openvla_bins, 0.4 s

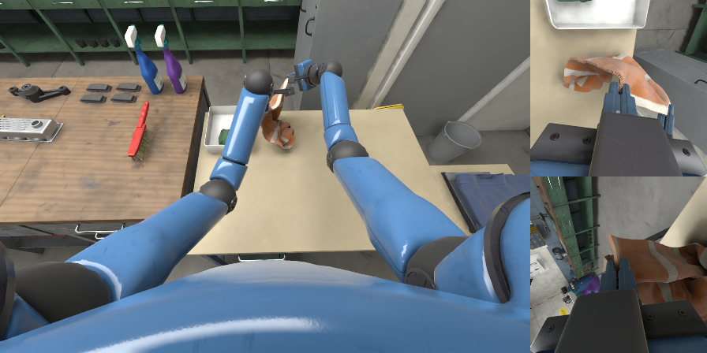R 104 -404 857, -47 -31 82, 33 81 49, 7. L -4 -261 775, 6 -7 100, 9 -99 -8, 4. Base. Camera 1588, 0 -48 -88

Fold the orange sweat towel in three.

128 121 115 128 128 128 13 128 120 115 128 128 128 7 128 128 128
